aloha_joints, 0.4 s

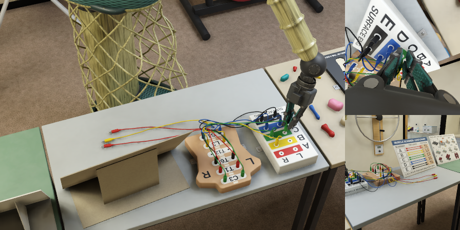R joints 111 -6 -4 75 -21 -44 120, 866 -273 91, -7 -35 -93, 98 -19 0, 11. Torso joints 768. Camera 1133 -1498 1464, -35 57 -74, 86 50 -2
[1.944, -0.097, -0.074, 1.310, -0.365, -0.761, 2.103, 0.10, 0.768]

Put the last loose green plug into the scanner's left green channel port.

[1.925, -0.098, -0.078, 1.298, -0.363, -0.754, 2.104, 0.00, 0.768]
